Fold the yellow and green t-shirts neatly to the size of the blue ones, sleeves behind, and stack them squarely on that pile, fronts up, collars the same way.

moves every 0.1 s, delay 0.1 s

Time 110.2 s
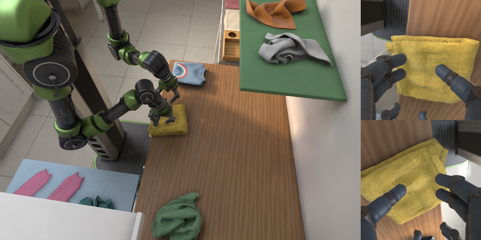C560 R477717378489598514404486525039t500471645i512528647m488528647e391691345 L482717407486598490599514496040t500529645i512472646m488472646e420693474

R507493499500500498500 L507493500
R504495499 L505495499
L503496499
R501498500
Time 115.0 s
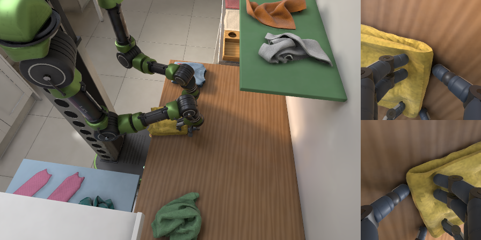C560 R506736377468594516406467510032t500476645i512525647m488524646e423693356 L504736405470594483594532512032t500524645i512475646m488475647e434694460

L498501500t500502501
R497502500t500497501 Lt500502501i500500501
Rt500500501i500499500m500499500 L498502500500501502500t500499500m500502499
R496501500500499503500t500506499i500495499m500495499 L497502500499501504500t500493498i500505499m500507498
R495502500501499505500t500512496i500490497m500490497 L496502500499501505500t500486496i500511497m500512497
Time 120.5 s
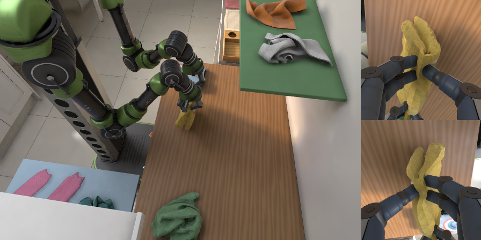C560 R510692379503599512402500522005t500490643i512512645m488512645e428693358 L513691407500599488600500500003t500509642i512489645m488490645e443692453

R511480502499501492500 L513481501499502492500
R511481502499501492500 L512482501499502493500
R510483502499501493500 L511484501499502493500
R508485501499501494500 L510486501500502494500
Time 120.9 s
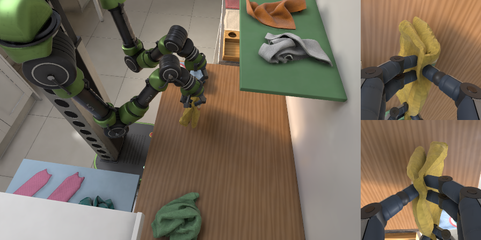C560 R514686380511599510403509523005t500490643i512512645m488512645e431692360 L517685407508599487600491498003t500509642i512489645m488490645e445692451

R507487501499501495500 L508488501500502495500
R505490501500501496500 L507490501
R504493501 L504493501499501497500
R502495501500500498500 L503495501
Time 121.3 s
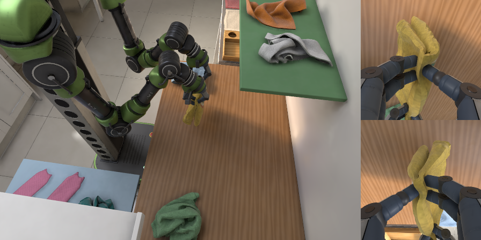C560 R517681380517598509404515524005t500490643i512512645m488512645e433692361 L521681407513598486599486496003t500509642i512489645m488490645e447691450

hold
hold
hold
hold
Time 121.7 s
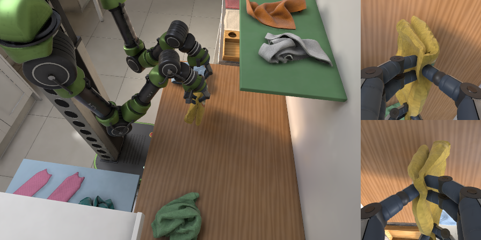C560 R518680380519598510404516524005t500490643i512512645m488512645e434692361 L522680407515598485599484496003t500509642i512489645m488490645e448691450

hold
hold
hold
hold
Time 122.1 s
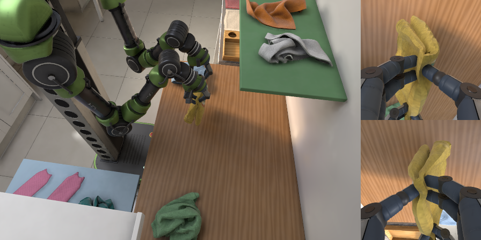C560 R518680380519598509404516524005t500490643i512512645m488512645e434692361 L522680407515598485599484496003t500509642i512489645m488490645e448691450

hold
B500502500
B499509500
B498520500
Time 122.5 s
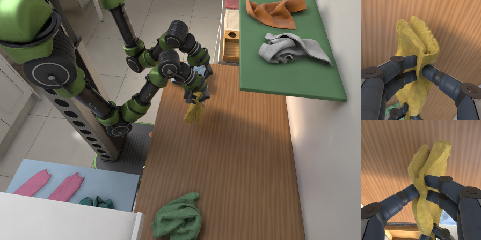C560 R518680380519598510404516524005t500490643i512512645m488512645e434692361 L522680408515598485599484496003t500509642i512489645m488490645e448691451

L499500504500500500500 B497532500
B496543501
B494551501
L499499503 B494557501
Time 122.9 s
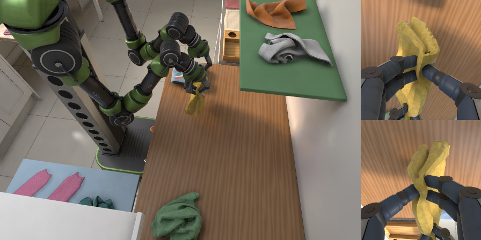C560 R518680396519598510404516524005t500490643i512512645m488512645e435692374 L523680423515598486599484496003t500509642i512489645m488490645e448691464

R499499500 B494561500
B494563500
B493563501
B493560501
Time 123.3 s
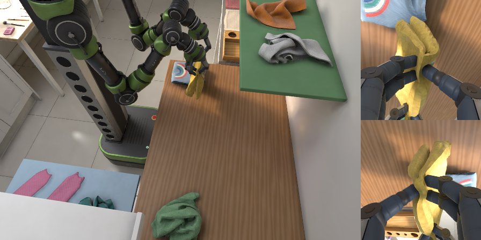C560 R520680424519598510404516524005t500490643i512512645m488512645e436692401 L524680451515598486599484496003t500509642i512489645m488490645e449691490

B494555501
B495548501
B496540500
B497529500
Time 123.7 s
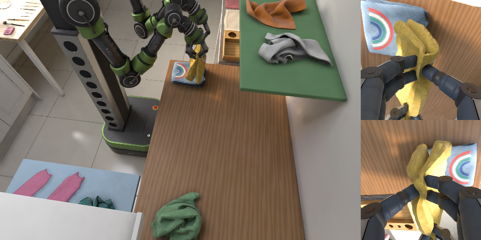C560 R520680449519598509404516523005t500490643i512512645m488512645e437692426 L524680476515598485599484496003t500509642i512489645m488490645e450691515

B499518500
hold
hold
hold
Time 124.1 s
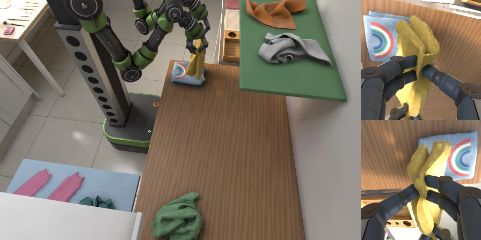C560 R521680455519598509404516524005t500490643i512512645m488512645e437692434 L525680482515598485599484496003t500509642i512489645m488490645e451691524

hold
hold
hold
hold
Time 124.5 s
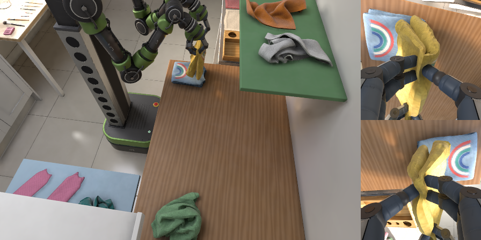C560 R521680454519598510404516524005t500490643i512512645m488512645e437692434 L525680481515598486599484496003t500509642i512489645m488490645e451691524

hold
hold
hold
hold
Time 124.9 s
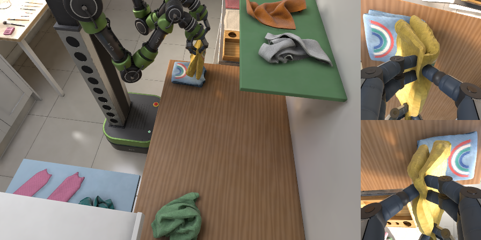C560 R521680454519598510404516524005t500490643i512512645m488512645e437692434 L525680481515598486599484496003t500509642i512489645m488490645e451691524

hold
hold
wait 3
R500499500 L500499500
R502499500 L502499500500500499500
